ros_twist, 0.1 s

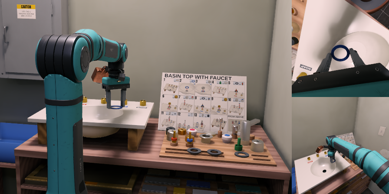R 580 -97 982, -1 -1 -100, -54 84 0, 57. Base. Camera -841 -192 1328, 98 -2 -21, -2 -100 3

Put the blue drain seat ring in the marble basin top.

twist: {linear: {x: 0.061, y: 0.185, z: -0.122}, angular: {x: -0.01, y: 0.00, z: -0.04}}
gripper: {position: 0.053}
cmd_vel: {linear: {x: 0.000, y: 0.000}, angular: {z: 0.00}}
